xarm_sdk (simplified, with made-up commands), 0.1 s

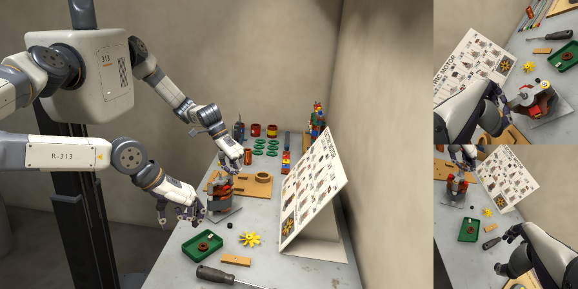R 440 -304 195, -2 -2 -100, 87 50 -3, 54, tips 15 12 124, 24 82 126, 6 81 126, -10 40 66, -21 39 59. L 493 66 134, 3 7 -100, -87 49 0, 0, tips 18 -35 106, 19 -56 107, 6 -43 69, -10 -40 61, -21 -40 55. Base. Camera 668 -846 644, -22 89 -39, 97 24 -1
right.set_servo_cartesian([440.1, -304.5, 195.1, -178.3, 0.6, 119.9])
right.set_gripper_position(481)
right.move_thumb(15.2, 12.2, 124.4)
right.move_index(23.8, 81.7, 125.7)
right.move_middle(5.8, 81.5, 125.8)
right.move_ring(-9.8, 40.3, 65.8)
right.move_little(-21.3, 39.0, 59.5)
left.set_servo_cartesian([493.0, 65.7, 134.4, 179.9, 4.3, -119.1])
left.set_gripper_position(0)
left.move_thumb(17.8, -35.4, 106.0)
left.move_index(18.9, -56.2, 107.5)
left.move_middle(6.1, -43.5, 68.9)
left.move_ring(-9.7, -40.4, 60.8)
left.move_little(-21.4, -40.3, 54.9)
base.move(0.0, 0.0, 0.0)

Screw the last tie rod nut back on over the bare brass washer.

right.set_servo_cartesian([440.6, -304.6, 194.8, -178.3, 0.6, 119.9])
right.set_gripper_position(479)
right.move_thumb(15.1, 12.5, 124.4)
right.move_index(23.8, 82.3, 125.7)
right.move_middle(5.8, 81.9, 125.8)
right.move_little(-20.9, 39.1, 58.9)
left.set_servo_cartesian([493.9, 64.4, 132.3, 179.8, 3.8, -146.6])
left.move_thumb(18.9, -42.3, 103.0)
left.move_index(19.9, -49.2, 104.5)
left.move_middle(6.1, -43.5, 65.8)
left.move_ring(-9.7, -40.4, 57.8)
left.move_little(-21.4, -41.3, 52.9)
base.move(0.0, -0.1, 0.0)
